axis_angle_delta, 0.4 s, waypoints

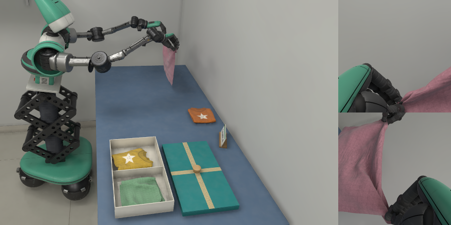R 784 -153 355, 67 0 -74, 32 90 28, 0, tips 12 49 121, 21 45 124, 3 53 129, -13 47 122, -27 49 109. L 783 152 351, 67 0 -74, -74 14 -66, 0, tips 16 -38 125, 20 -52 126, 5 -49 126, -13 -47 122, -27 -49 110. Base. Camera 325 -1895 990, 22 82 -52, 97 -22 7

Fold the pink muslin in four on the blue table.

right position: -0.6 -0.2 -1.7; rotation: 0.27 -0.96 -0.01 0.2; thumb: 0.8 2.9 -1.9; index: -0.2 -1.9 -1.1; middle: 0.3 -1.7 -1.0; ring: 0.0 0.0 0.0; little: 0.0 0.1 0.0
left position: -0.6 0.1 -2.2; thumb: 0.5 -4.2 -2.5; index: -0.1 2.3 -1.2; middle: 0.0 1.4 -0.8; ring: 0.0 0.0 0.0; little: 0.0 0.0 0.0
base: 0.0 0.0 0.0
